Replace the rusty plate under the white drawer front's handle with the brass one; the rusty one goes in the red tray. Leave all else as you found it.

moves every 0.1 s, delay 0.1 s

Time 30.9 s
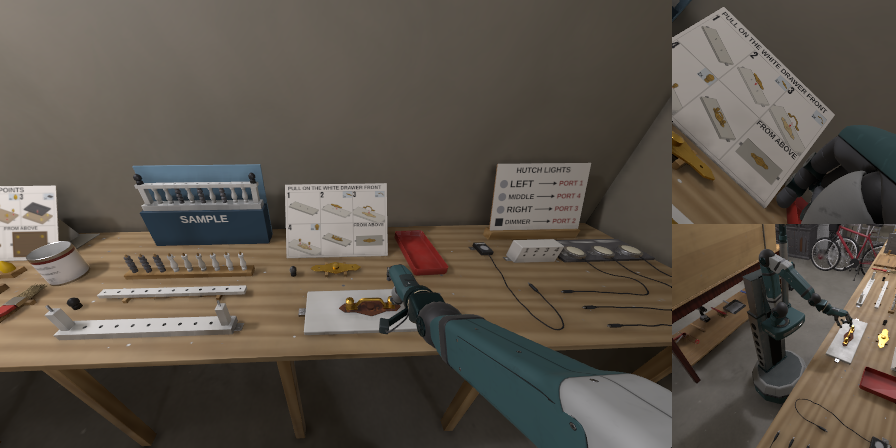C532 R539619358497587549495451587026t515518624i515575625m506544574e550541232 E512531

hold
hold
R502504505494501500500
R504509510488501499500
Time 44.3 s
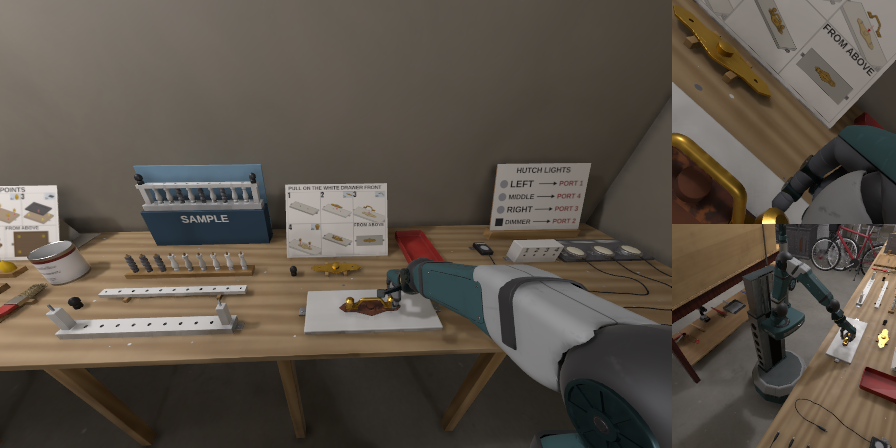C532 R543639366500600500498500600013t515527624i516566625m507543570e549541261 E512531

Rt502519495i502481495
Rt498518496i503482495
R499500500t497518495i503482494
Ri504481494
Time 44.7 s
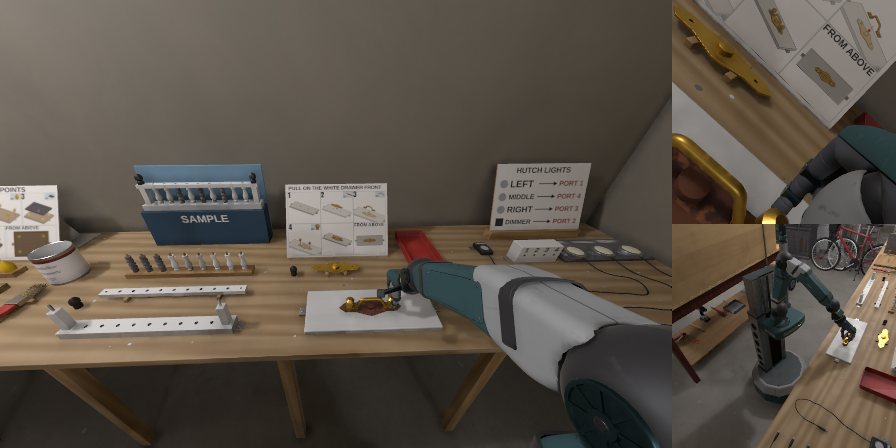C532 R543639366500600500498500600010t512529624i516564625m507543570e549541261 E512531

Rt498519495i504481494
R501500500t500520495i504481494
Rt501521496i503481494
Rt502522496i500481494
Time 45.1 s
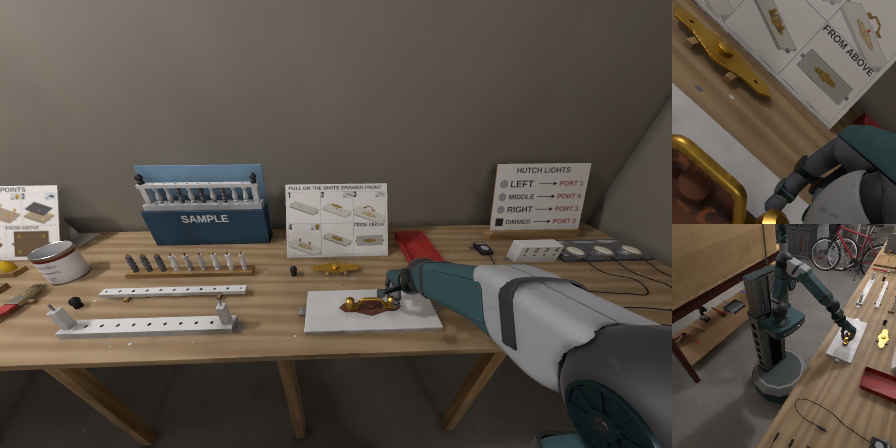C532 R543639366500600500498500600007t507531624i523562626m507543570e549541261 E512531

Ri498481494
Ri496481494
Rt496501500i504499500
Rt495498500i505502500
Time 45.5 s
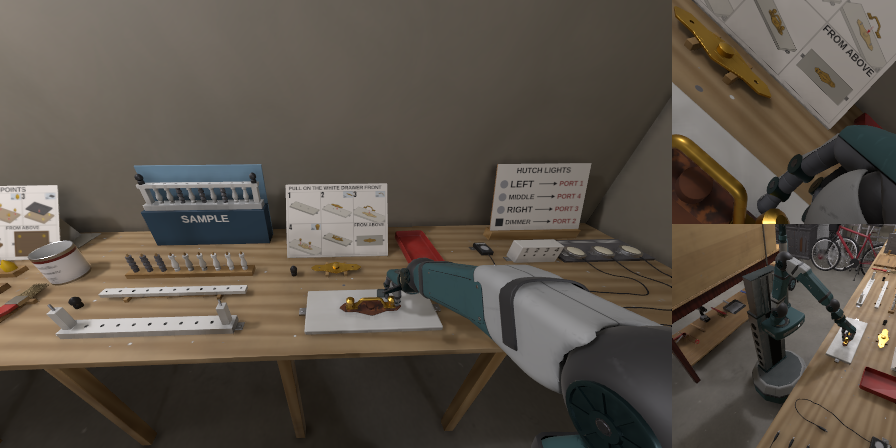C532 R543639366500600500498500600002t502534624i528558626m507543570e549541261 E512531

Rt497497500i503504499
Rt503494500i497506500
Rt510492500i490508500
Rt515493500i486507500
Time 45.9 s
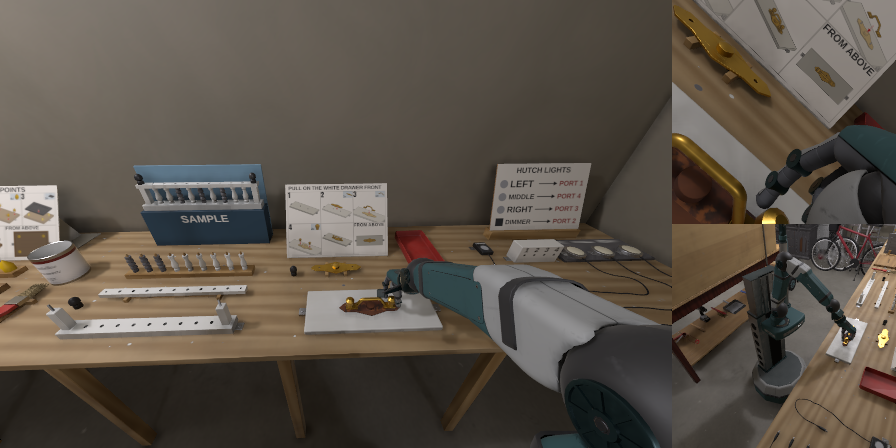C532 R543639366500600500498500600012t505528625i524566626m507543570e549541261 E512531

Rt512497499i488503499
Rt508505499i494494499
Rt504515497i499485497
Rt502519495i502480495
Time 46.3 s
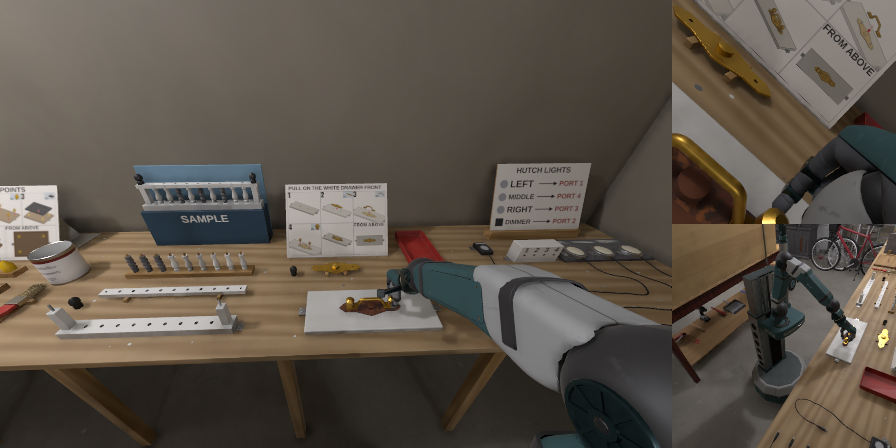C532 R543639366500600500498500600011t515528624i516565625m507543570e549541261 E512531

Rt498518495i503481494
hold
Rt498518495i504482494
Rt499519495i504481494
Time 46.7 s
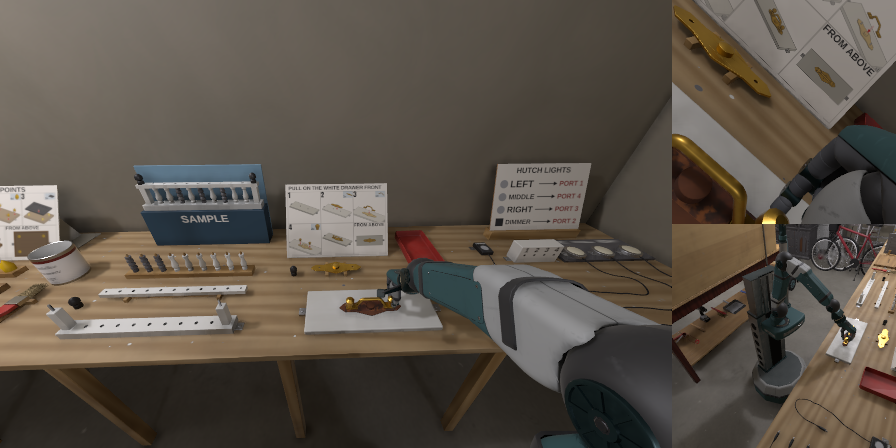C532 R543639366500600500498500600010t512529624i517564625m507543570e549541261 E512531

Rt499520495
Rt500521495i502481493
Rt501521496i501480494
Rt503522496
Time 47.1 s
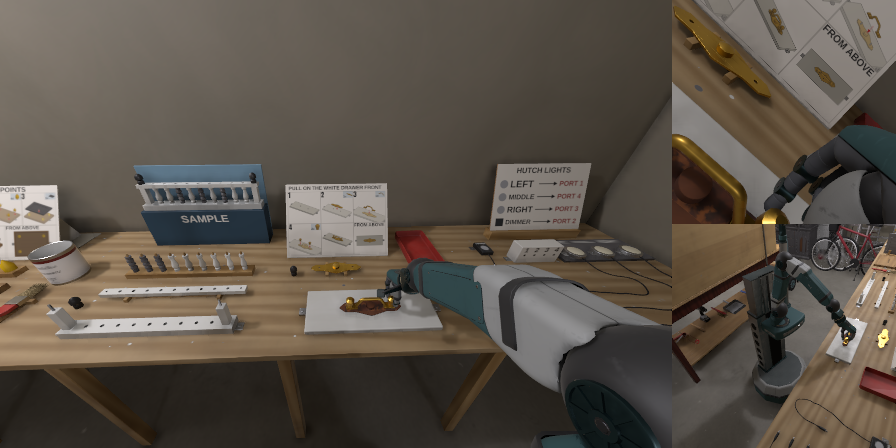C532 R543639366500600500498500600006t506532624i524562626m507543570e549541261 E512531

Ri498481494
Rt497502500i503499500
Rt496499500i504502500
Rt496497500
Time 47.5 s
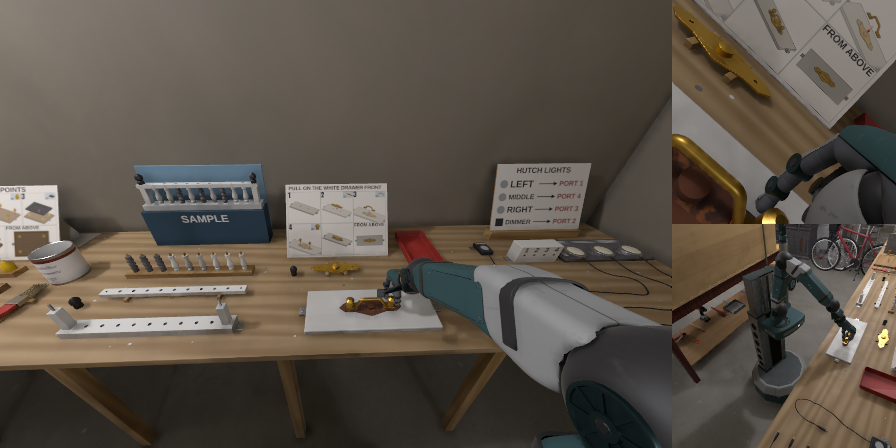C532 R543639366500600500498500600003t501534624i530559626m507543570e549541261 E512531

Rt500495500i499505500
Rt507493500i493507500
Rt513492500i487507500
Rt514494500i486505500
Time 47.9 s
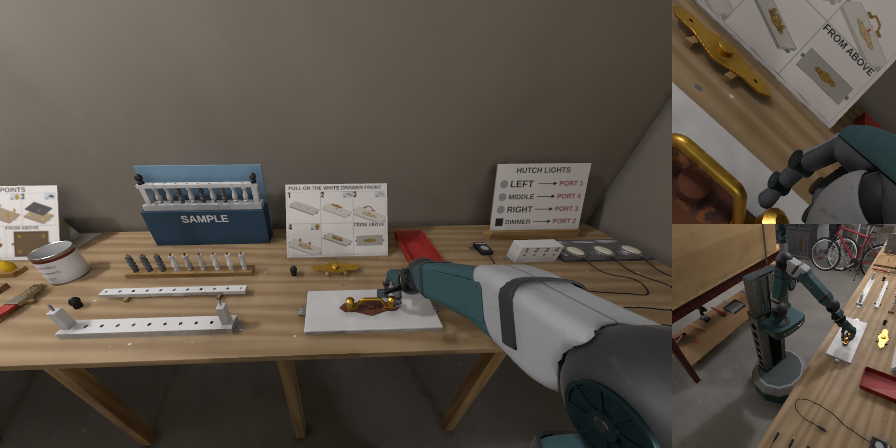C532 R543639366500600500498500600012t506528624i524566626m507543570e549541261 E512531

Rt510501499i491498499
Rt505511497i497489497
Rt503519495i502481495
Rt498518496i503481495
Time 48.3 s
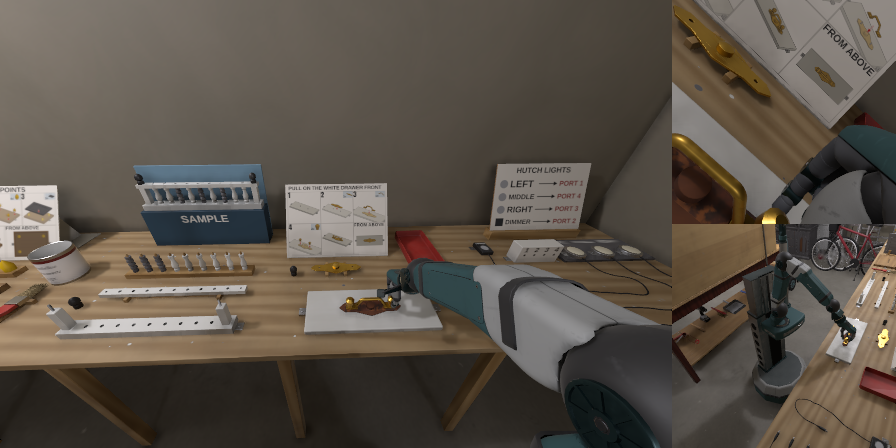C532 R543639366500600500498500600010t515529624i516564625m507543570e549541261 E512531

Rt498518496
Rt498518495i503482494
Rt498519495i503481494
Rt499520494i504481493
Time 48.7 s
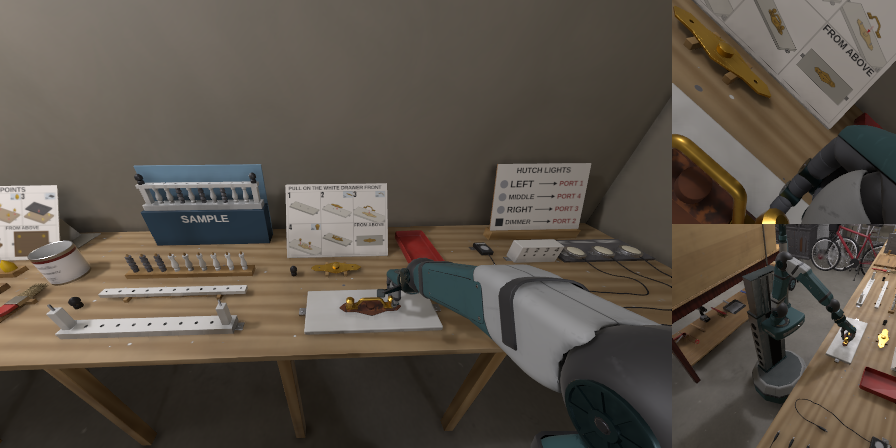C532 R543639366500600500498500600010t512529624i517564626m507543570e549541261 E512531

Rt499521495i503480493
Rt500521495i502480493
Rt502521496i500480494
Rt504521496
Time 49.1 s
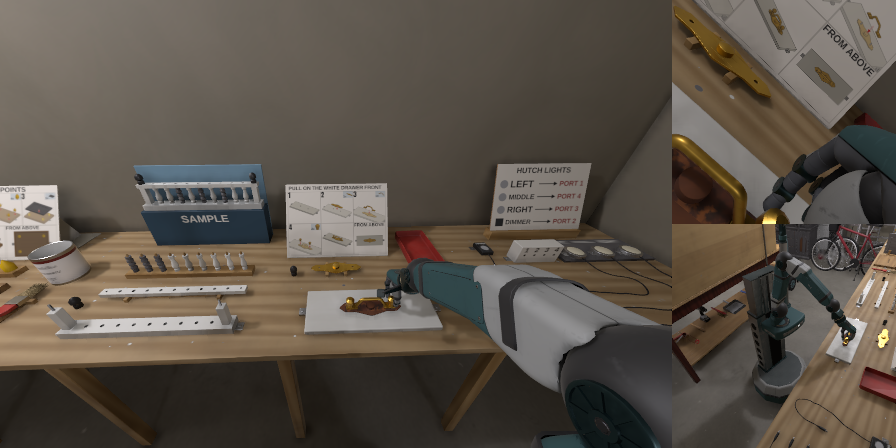C532 R543639366500600500498500600005t505532624i525561626m507543570e549541261 E512531

Rt497503500i504497500
Rt496500500i504500500
Rt496498500i505502500
Rt499497500i502503500
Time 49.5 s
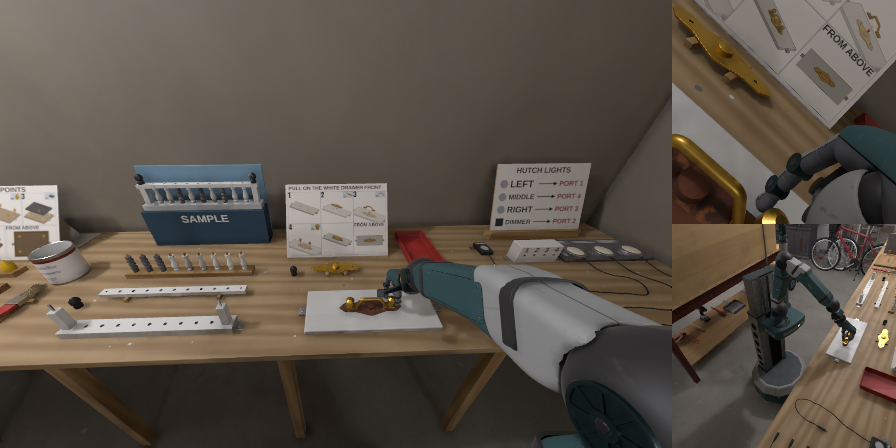C532 R543639366500600500498500600004t500533624i530560626m507543570e549541261 E512531

Rt505494500i496506500
Rt511492500i489507500
Rt514493500i485506500
Rt512498499i489502499
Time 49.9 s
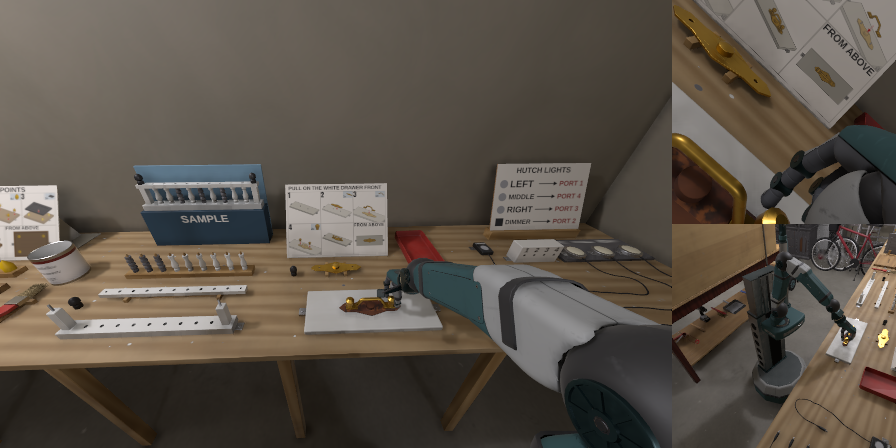C532 R543639366500600500498500600014t509526624i521567626m507543570e549541261 E512531

Rt507507498i495493498
Rt503516496i500484496
Rt502519496i502481495
Rt498518496i503481495
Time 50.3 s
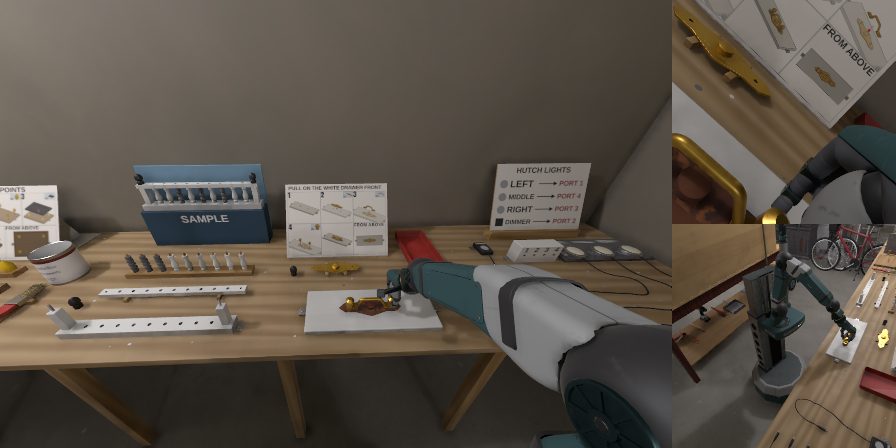C532 R543639366500600500498500600010t515529624i516564625m507543570e549541261 E512531

R500500500
Rt497518495i503481494
Rt498519494i503481493
Rt499521495
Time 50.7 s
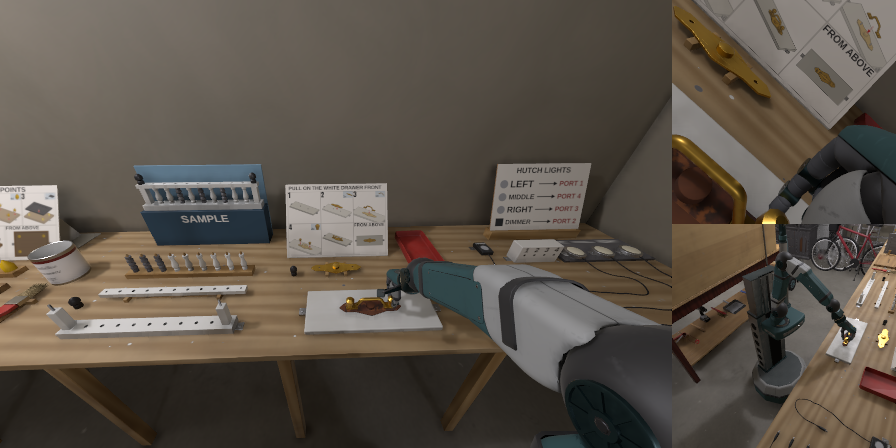C532 R543639366500600500498500600009t511529624i518564626m507543570e549541261 E512531

Ri503480493
Rt501522496i502481494
R501501500i501480494
Rt504521496
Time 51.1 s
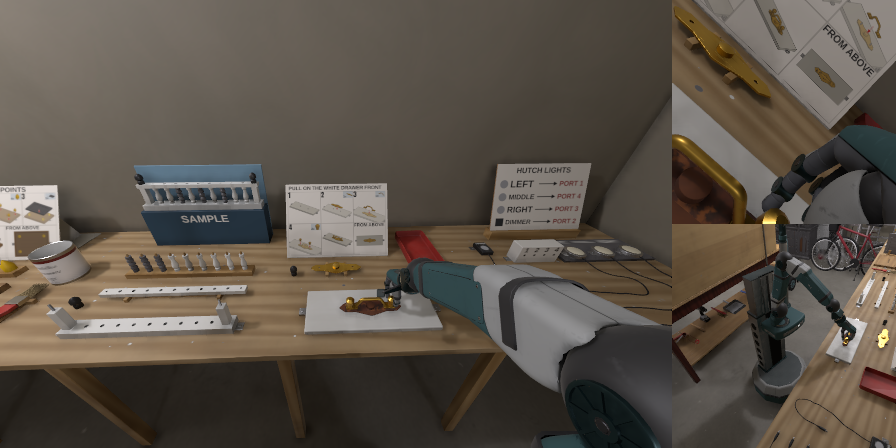C532 R543639366500600500498500600004t504533624i526560626m507543570e549541261 E512531

Rt496502500i503499500
Rt495498500i504502500
Rt497497500i503503500
Rt502494500i499505500
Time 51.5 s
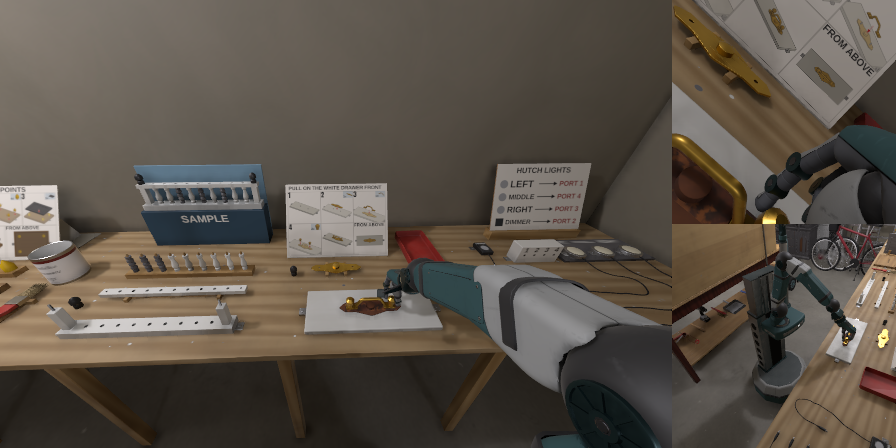C532 R543639366500600500498500600004t499533624i531560626m507543570e549541261 E512531

Rt509492500i492507500
Rt514492500i486507500
R499500500t513496500i487504500
Rt508503499i492497499
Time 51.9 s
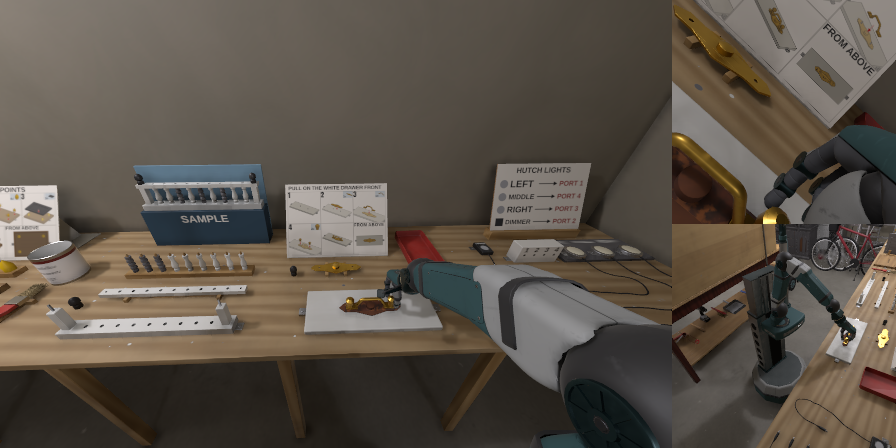C532 R543639366500600500498500600015t512525624i519568626m507543570e549541261 E512531

Rt504513497i498487497
Rt503519495i502481495
Rt498518495i503481494
hold
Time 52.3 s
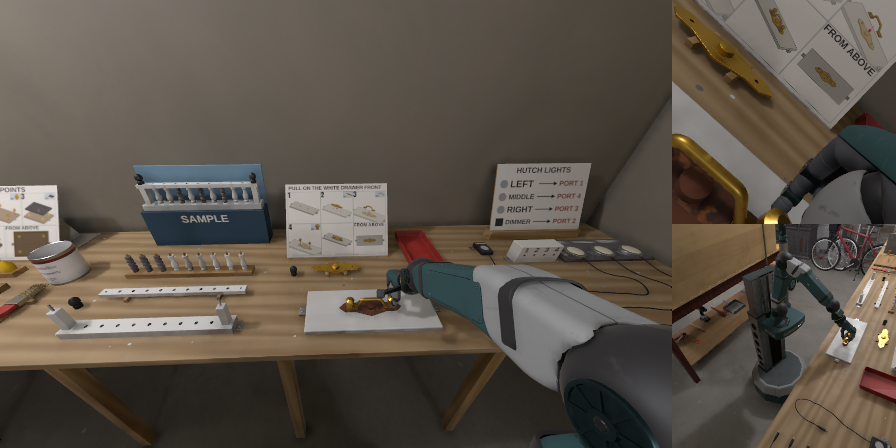C532 R543639366500600500498500600010t514529624i516564625m507543570e549541261 E512531

Rt498518495i503482494
R501499500t498519495i503481494
Rt499520495i504481494
R501500500t499521495
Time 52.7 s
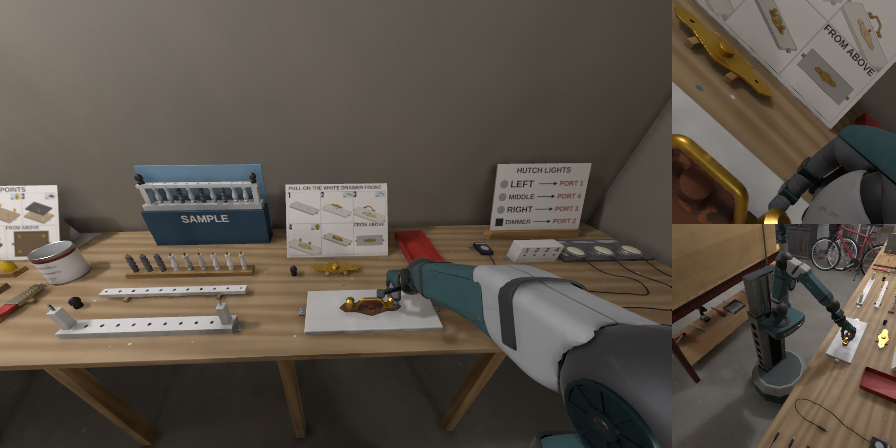C532 R543639366500600500498500600009t510530624i520563626m507543570e549541261 E512531

R501500500i502480493
Rt503521496
Rt504521496i497481494
Rt497502500i502498500
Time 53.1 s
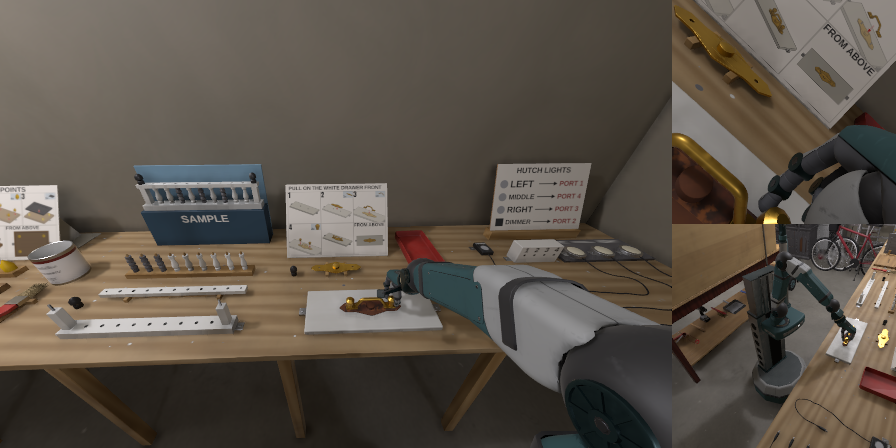C532 R543639366500600500498500600003t503534624i527559625m507543570e549541261 E512531

Rt495499500i503501500
Rt495498500i504502500
Rt499496500i501504500
Rt506493500i495507500
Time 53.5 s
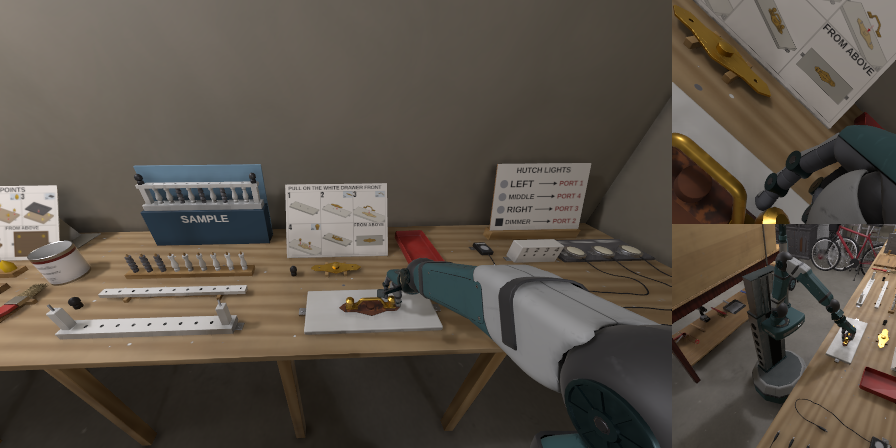C532 R543639366500600500498500600006t498532624i531561626m507543570e549541261 E512531

Rt513492500i488507500
R499500500t515494500i486506500
Rt511500499i490500499
Rt506509498i496490498
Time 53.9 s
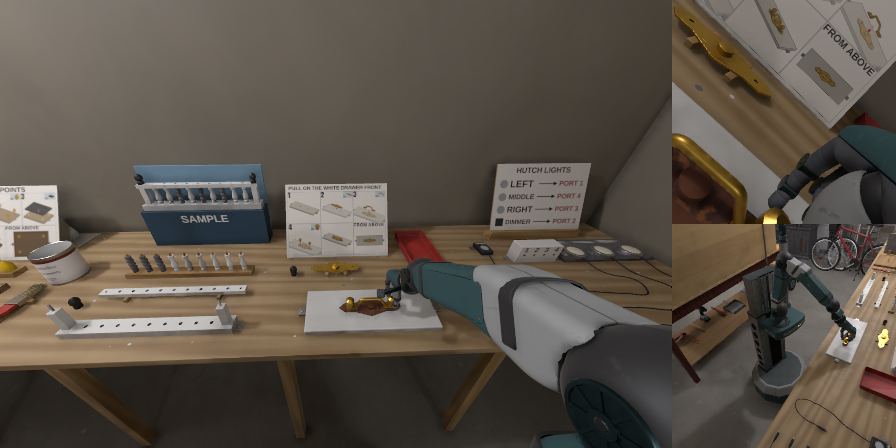C532 R543639366500600500498500600016t514525624i517568626m507543570e549541261 E512531

Rt503518496i501482496
Rt502519495i502481495
Rt498518495i503482494
Rt497518495i503482494
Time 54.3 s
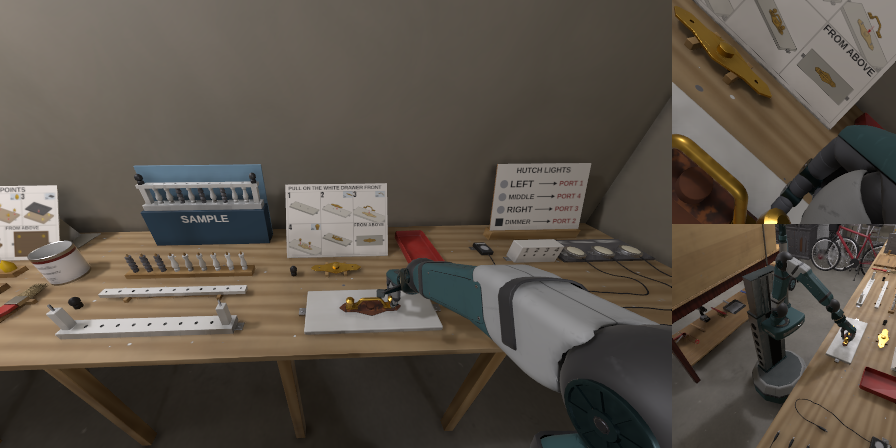C532 R543639366500600500498500600010t515529624i516564625m507543570e549541261 E512531

Ri504481494
R501500500t498519495i504481494
Rt499520495
Rt500521496i502481494
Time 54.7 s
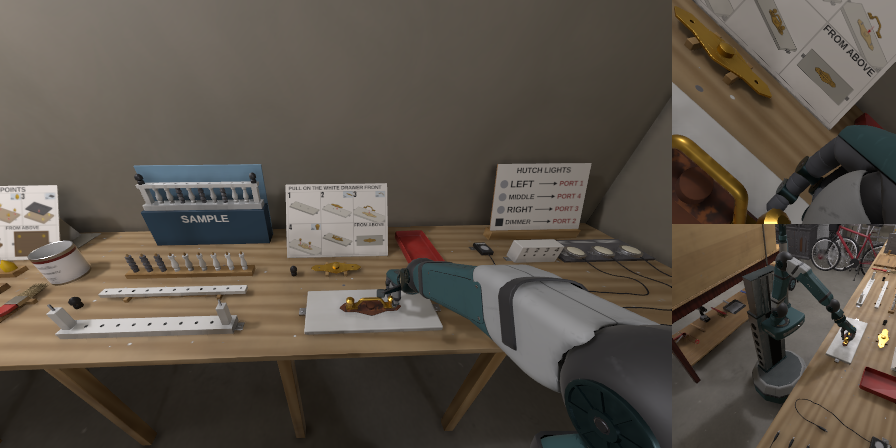C532 R543639366500600500498500600008t509530624i522562626m507543570e549541261 E512531

Rt501522496i500481494
Ri499481494
Ri497481493
Rt496501500i503500500
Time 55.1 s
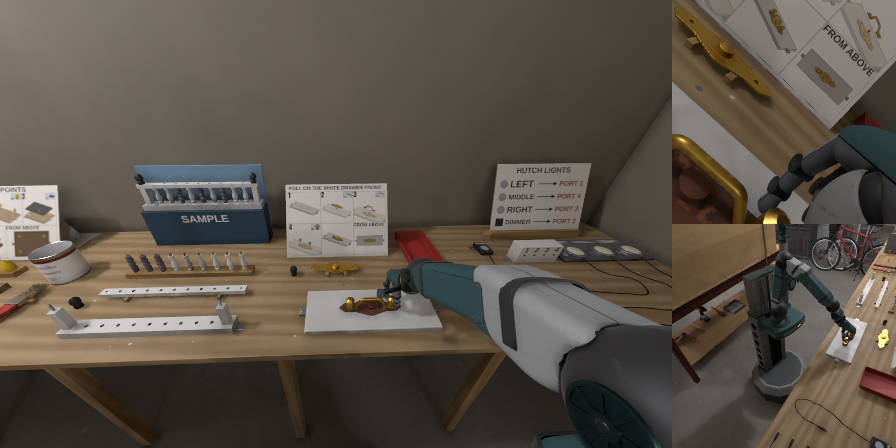C532 R543639366500600500498500600001t502534624i528558625m507543570e549541261 E512531

Rt495498500i504503500
Rt497495500i501506500
Rt503493500i497507500
Rt510492500i490508500
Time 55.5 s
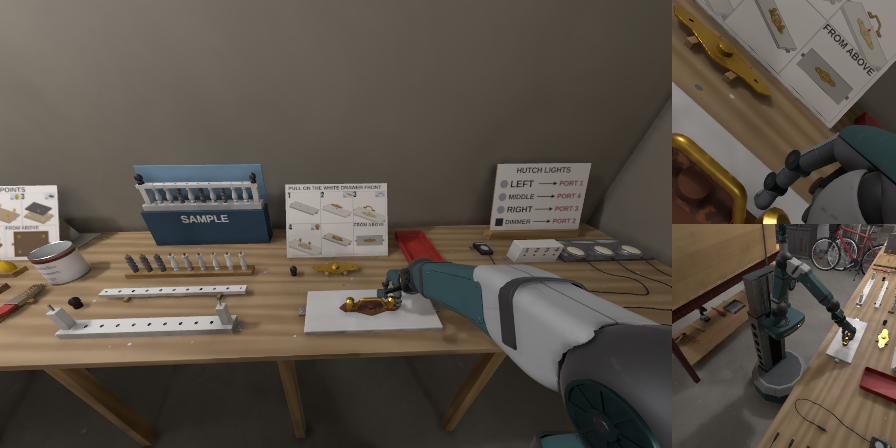C532 R543639366500600500498500600007t499531624i530562625m507543570e549541261 E512531

Rt515493500i486507500
Rt513497500i488503500
Rt508505499i494494499
Rt504514497i499485497
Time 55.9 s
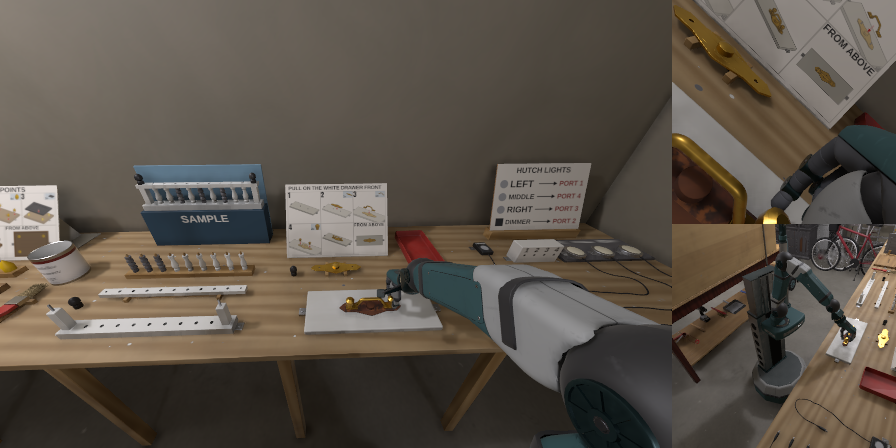C532 R543639366500600500498500600014t514526624i516567625m507543570e549541261 E512531

Rt502519495i502480495
Rt498518495i503481495
hold
Rt498518495i504482494
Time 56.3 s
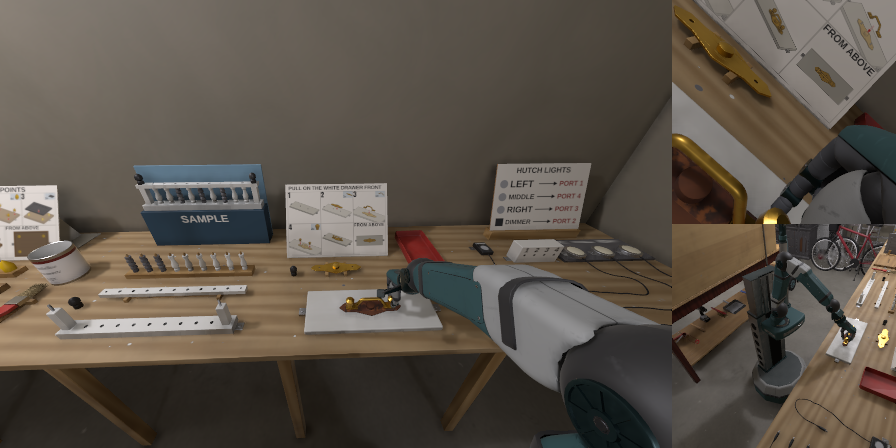C532 R543639366500600500498500600010t513529624i517564626m507543570e549541261 E512531

Rt498519495i503481493
Rt499520495i503481493
Rt500521495
Rt502522496i502481494
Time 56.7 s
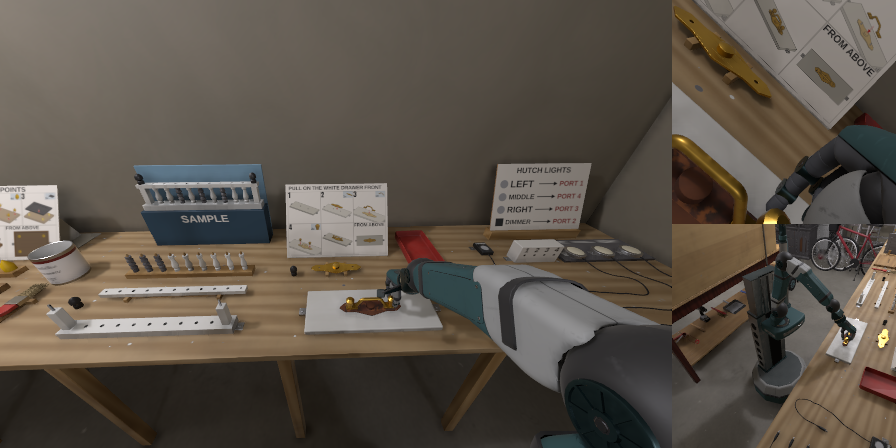C532 R543639366500600500498500600007t507531624i522562626m507543570e549541261 E512531

Ri500481494
Rt504521496i498481494
Rt497502500i503499500
Rt495499500i504501500
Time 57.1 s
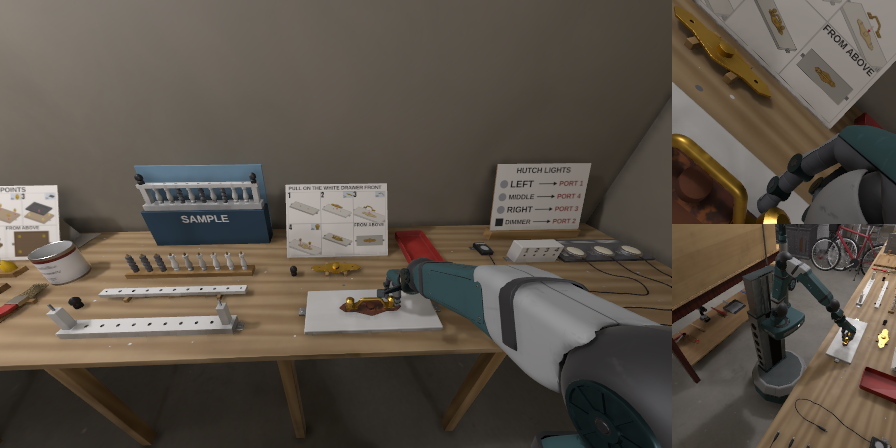C532 R543639366500600500498500600003t501534624i528559626m507543570e549541261 E512531

Rt496498500i504502500
Rt500496500i499505500
Rt508493500i493507500
Rt513492500i487508500
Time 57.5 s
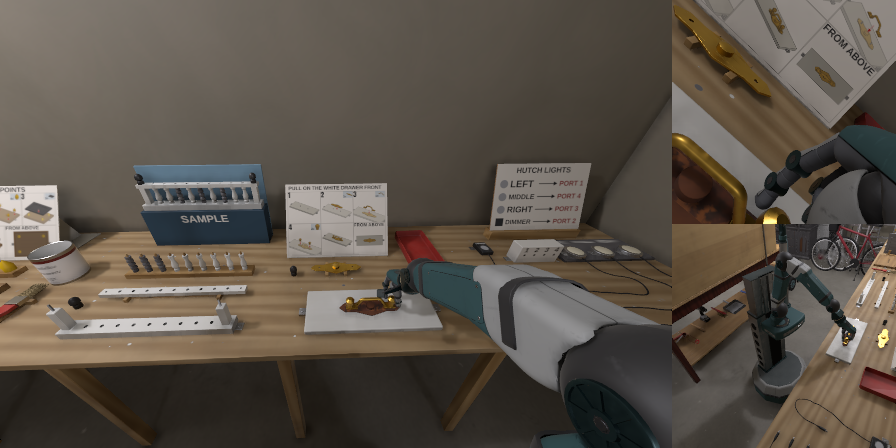C532 R543639366500600500498500600008t501530625i528564626m507543570e549541261 E512531

Rt514494500i487505500
Rt510501499i492498499
Rt505511497i497488497
Rt503519495i501481495
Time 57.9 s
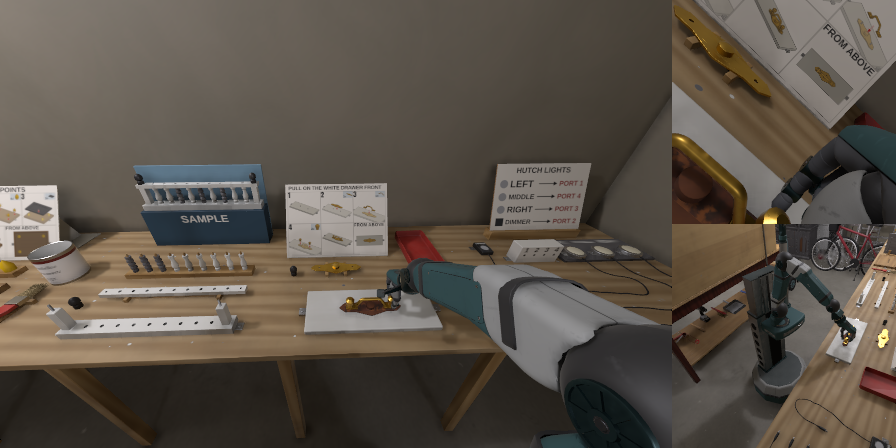C532 R543639366500600500498500600012t515528624i516565625m507543570e549541261 E512531

Rt498518495i502481495
Ri503482495
Rt498518495i504482494
Rt498519495i504481494
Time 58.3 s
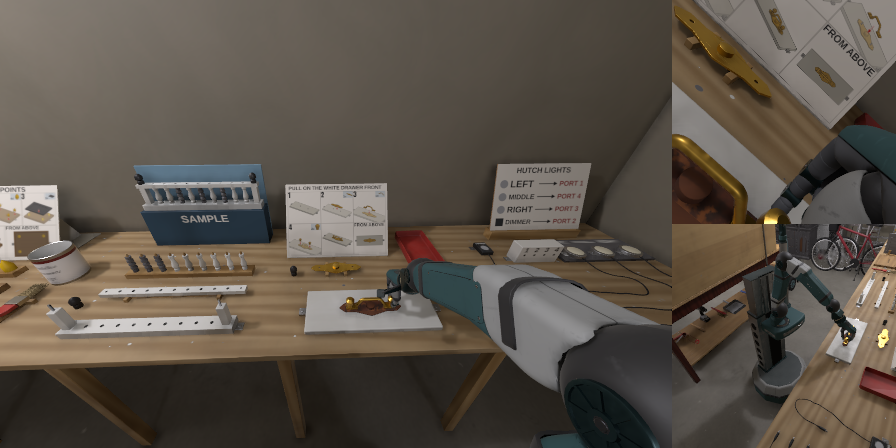C532 R543639366500600500498500600010t513529624i516564625m507543570e549541261 E512531

Rt499520495i504481493
Rt499521495
Ri502481494
Rt502522496i500480494
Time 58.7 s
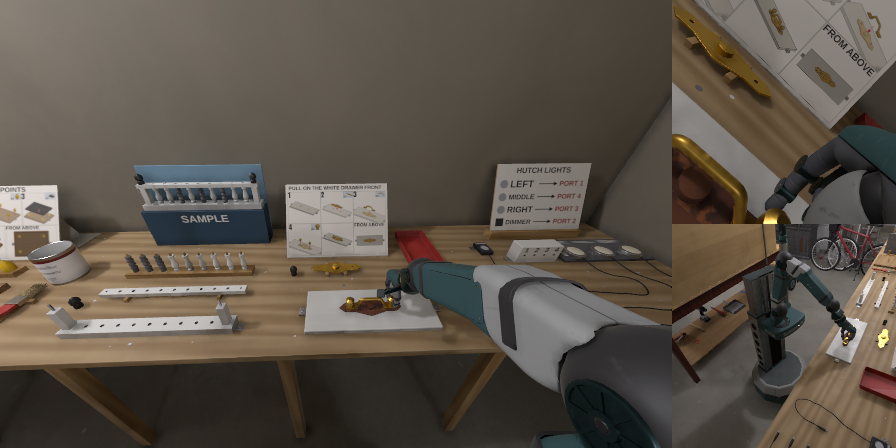C532 R543639366500600500498500600007t507531624i522562625m507543570e549541261 E512531

hold
Rt507516498i498485495
Rt504510499i500491497
Rt497502500i503498499
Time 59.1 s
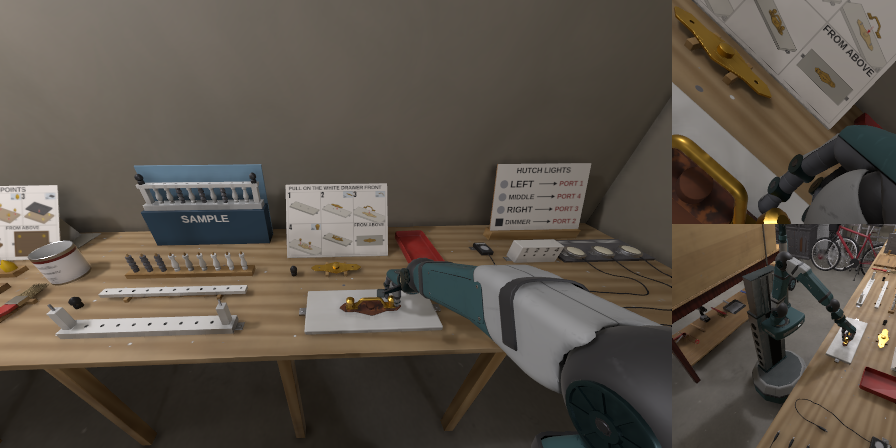C532 R543639366500600500498500600003t504533625i527559626m507543570e549541261 E512531

Rt494499499i505502499
Rt497496499i501505500
Rt505493499i495508500
Rt512492500i488508500
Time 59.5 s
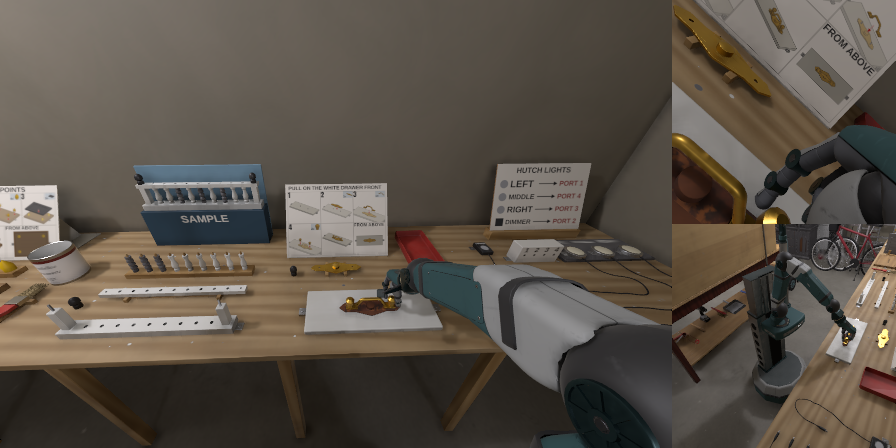C532 R543639366500600500498500600008t501530624i529563625m507543570e549541261 E512531

Rt515494500i486506500
Rt499501500i501499500
Rt503499500i498501500m500500503
Rt503499500i496501500m499500504
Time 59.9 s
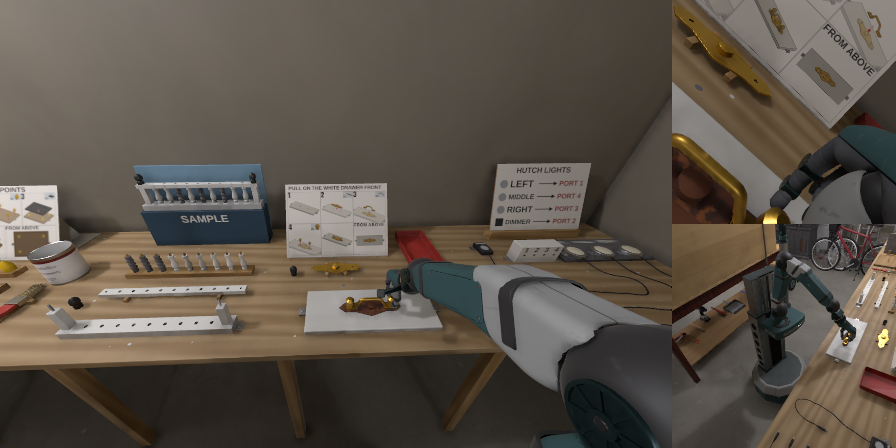C532 R543639366500600500498500600014t508527624i522567626m507543571e549541261 E512531

Rt507504500i493502500
Rt504506500i496498500
Rt502505500i499495500m500500501
Rt501499500
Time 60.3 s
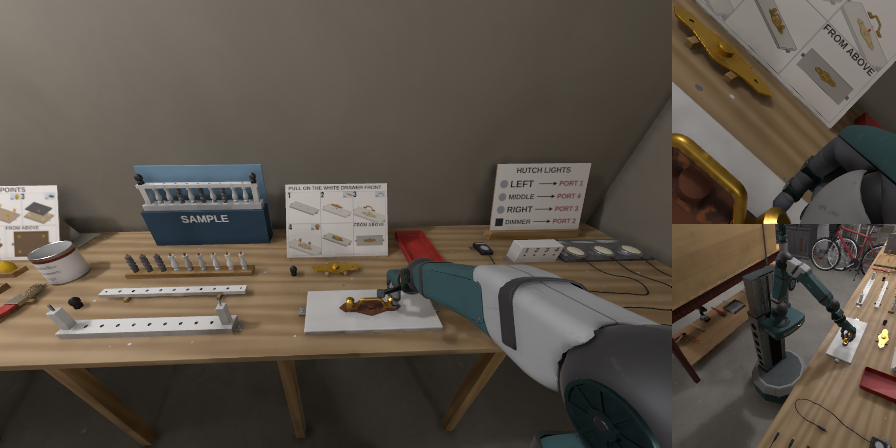C532 R543639366500600500498500600012t515528625i515568626m506543574e549541261 E512531

Ri500494500
Rt500504499i500497499
Rt501509498i501494498m500500498
Rt501513497i501491497m500500497
Ri501490497
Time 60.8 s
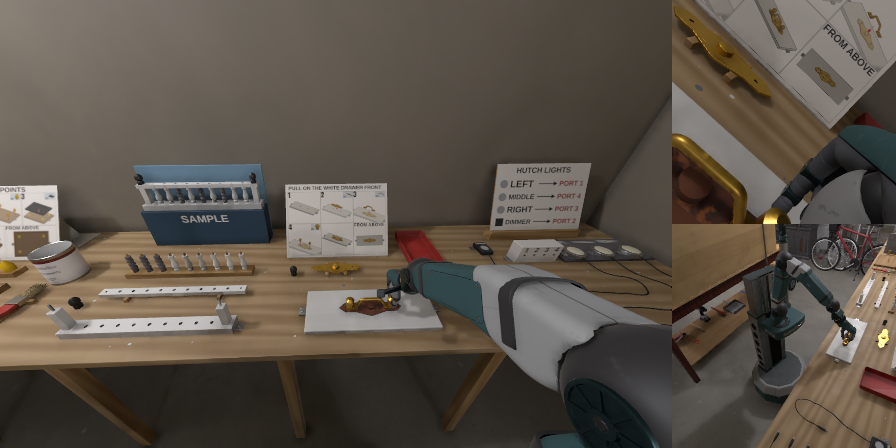C532 R543639366500600500498500600011t515529624i515565625m506543573e549541261 E512531

Rm500500497
Rm500500497
Rm500500497
Rm500500497
hold
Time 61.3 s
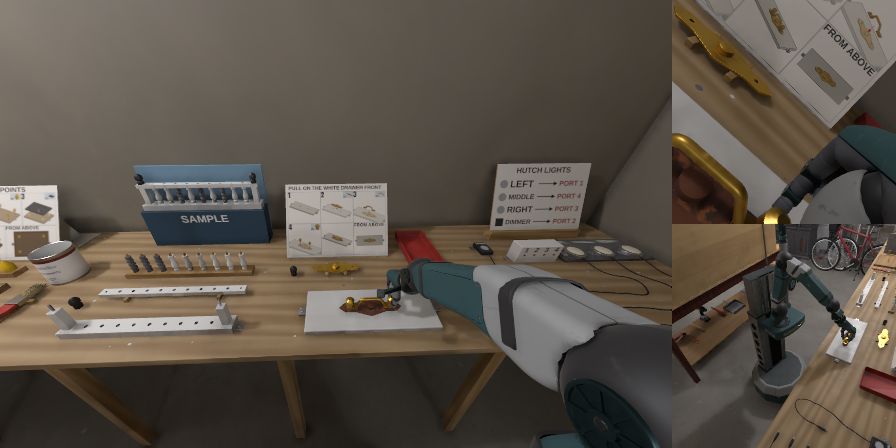C532 R543639366500600500498500600010t515529624i515565625m506544568e549541261 E512531

Rm500500497
hold
Rm500500497
hold
hold
Rm500501498
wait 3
Rt501508498i501492498m500500501
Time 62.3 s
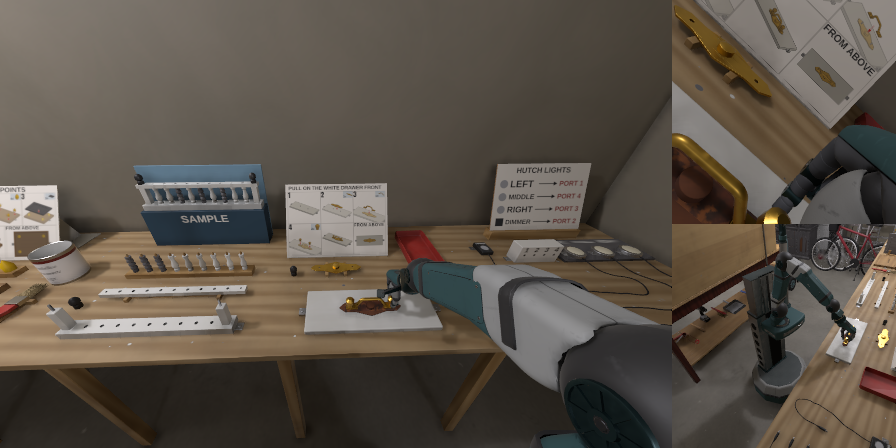C532 R543639366500600500498500600011t515529624i515565625m506544563e549541261 E512531

Rt500498500i500502500m500500502
Rt500495500i500505500m500500503
Rm500500503
Rm500500503
hold
Rm500500502
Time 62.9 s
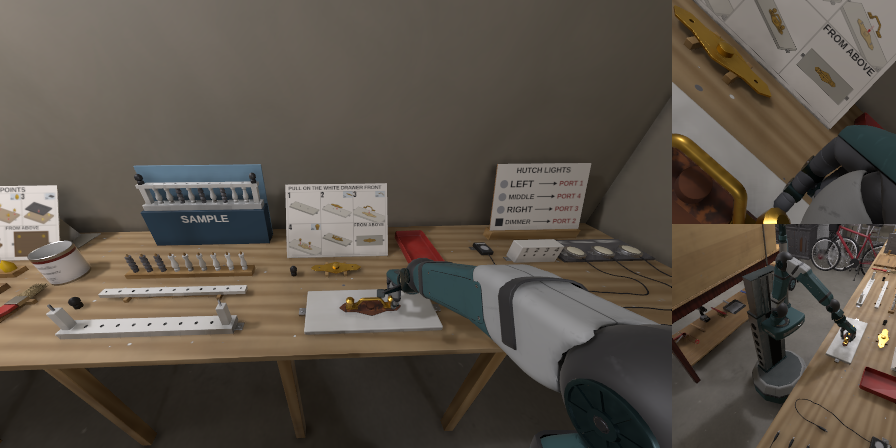C532 R543639366500600500498500600018t515524624i515570625m506544567e549541261 E512531

Rt500504500i500496500
Rt501510499i501490499
Rt501515497i502485497m500500501
Rt498514497i502486497
Rm500500501
